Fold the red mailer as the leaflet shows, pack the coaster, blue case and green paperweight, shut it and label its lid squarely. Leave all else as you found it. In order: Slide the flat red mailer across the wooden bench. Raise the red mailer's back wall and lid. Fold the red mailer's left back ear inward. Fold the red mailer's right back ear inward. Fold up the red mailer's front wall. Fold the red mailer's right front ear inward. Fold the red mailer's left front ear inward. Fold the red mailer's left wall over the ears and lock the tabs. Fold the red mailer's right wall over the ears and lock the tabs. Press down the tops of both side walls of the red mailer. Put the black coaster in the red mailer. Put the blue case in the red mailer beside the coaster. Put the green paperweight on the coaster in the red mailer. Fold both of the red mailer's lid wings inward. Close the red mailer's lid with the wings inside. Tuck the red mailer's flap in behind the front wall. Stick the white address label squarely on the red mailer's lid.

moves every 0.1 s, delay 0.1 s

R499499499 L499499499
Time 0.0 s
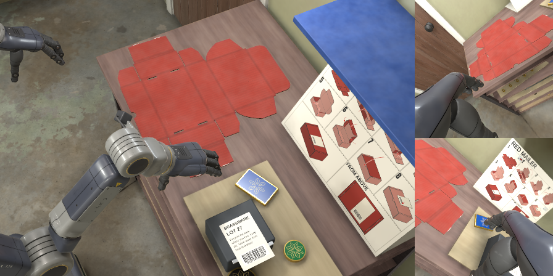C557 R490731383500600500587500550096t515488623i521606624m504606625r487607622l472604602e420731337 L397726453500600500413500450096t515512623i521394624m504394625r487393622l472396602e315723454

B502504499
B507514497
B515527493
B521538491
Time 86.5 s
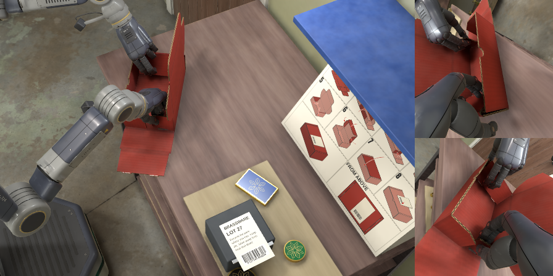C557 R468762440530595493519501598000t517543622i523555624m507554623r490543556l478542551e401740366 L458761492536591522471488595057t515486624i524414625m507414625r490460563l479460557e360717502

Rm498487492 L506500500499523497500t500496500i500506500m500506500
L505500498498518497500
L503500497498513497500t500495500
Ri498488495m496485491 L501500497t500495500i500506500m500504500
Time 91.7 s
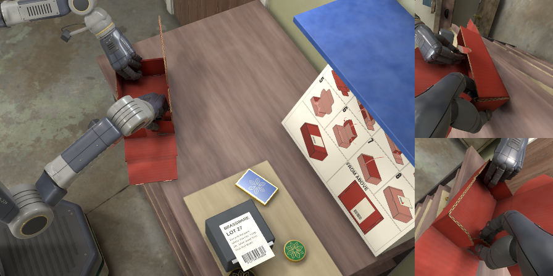C557 R468762436531595503487501599000t519542622i524556625m508553622r490543556l478542551e404739365 L448764483546586521467494594004t515462623i523443624m505442623r489456556l478458551e342730492

R500505494499490500500 L483499489500489500500e480512480
R500505495500491500500 L484499489500489500500e482513477
R500505496500492501500 L484499489499490500500
R501505496499493501500 L485499489499490500500
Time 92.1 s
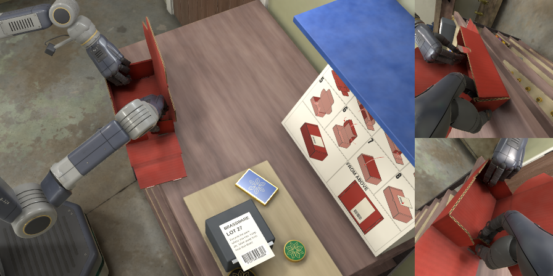C557 R468762435530595508472501596000t519542622i524555625m508553622r490543556l478542551e407738365 L440764479542586529452494588004t515462623i523443624m505442623r489456556l478458551e334736482

R501505496499493500500 L488499490500491500500
R500505497499496500500t500524488 L493499494500495499500
hold
L499500500499499500500
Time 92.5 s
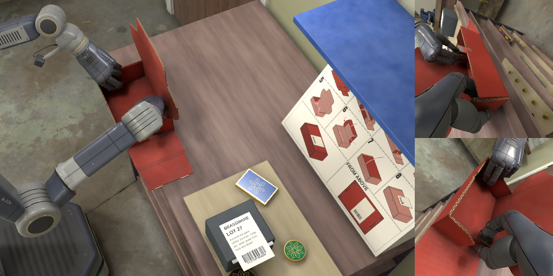C557 R468762435529595510465501594000t518542622i524555624m508554623r490543556l478542551e408738365 L436764476540586533444494583004t515462623i523443624m505442623r489456556l478458551e331739473

hold
hold
L500501500498502504500
L501502500496504507500
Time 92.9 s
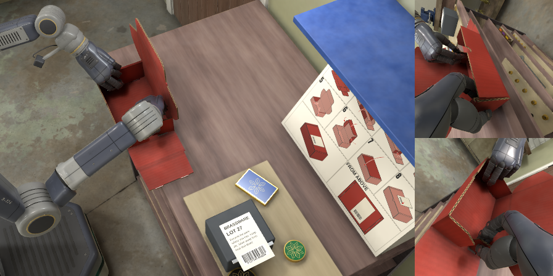C557 R468762435529595510465501594000t518542622i524555624m508553623r490543556l478542551e408738365 L436764476538587532444494583004t515462623i523443624m505442623r489456556l478458551e332738476

L502502500494504509500t503469485i498510497m500514494
L502504499494503510500t502476490i499508498m500511496
L502506500493501512500t501491497i500502499m500503499
L502509500491499514500t500500499i500499499m499498500r500500501
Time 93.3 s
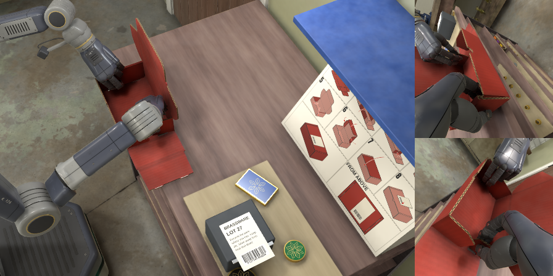C557 R468762435530595510465501594000t518542622i524555624m508553623r490543556l478542551e408738365 L436765475528593524449493586004t515463623i523444624m506443623r490457555l478458551e339733487

L502512501494499511500t501501499i500497500m500496501
L500515501t502500499i500495501m500495501
R501505499 L499516502i500498500m500498500r500500501
L499518502t502497499i500501500m500501500
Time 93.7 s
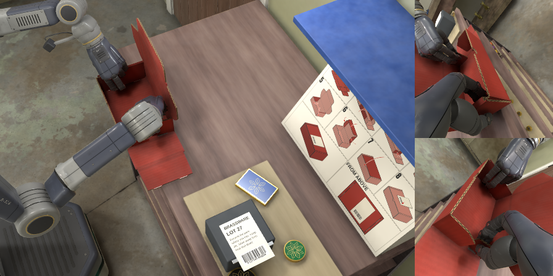C557 R468762434530595510465501594000t518542622i524555624m508553623r490543556l478542551e408738365 L437765475519596519450493586014t513468624i523440624m505439624r490457552l478458551e343731490

L498519502498500503500t502496499r500500503
L497519503t502494499i500501500m500501500
L497519503r500499505
Lt502492498r500499506
Lt502491498
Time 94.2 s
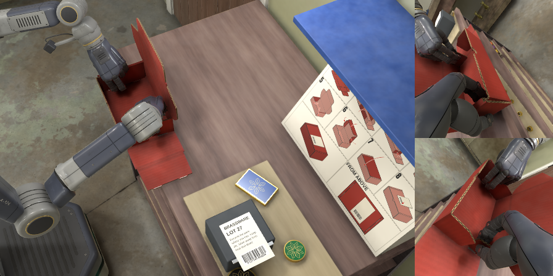C557 R468762434530595510465501594000t518542622i524555624m508554623r490543556l478542551e408738365 L437766475520596520450493586013t514469624i523442624m505440623r490458551l478458551e343731490

Lt503490497r500498507
Rt502525488i498490496 Lt503490497
Lt503489497r499498508
Lt502498500i501499502m501501502r500501518l501503509
L497517503t501501501i501500502r500502515
L497513504i501502501m501503501
L498510504t501499500i500506500m500505500
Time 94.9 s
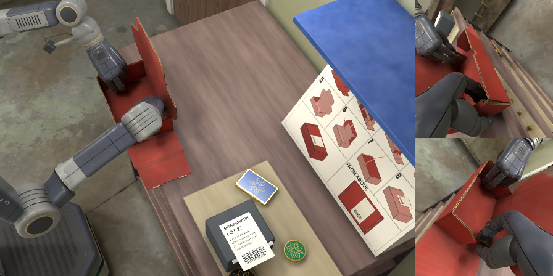C557 R468762434529595510465501594000t518543622i524555624m508554623r490543556l478542551e408738365 L437765475519596520450493586015t514472625i524441626m506441625r489458556l478461559e343731490

L498507504498500502500i500506500m500505500
L498505504501501497500i500506500m500505500
L497503502503502493500t501494499i499502499m500501499r500501507
L497503501503502494500t502482495i498508496m499507496r500500504l501499498
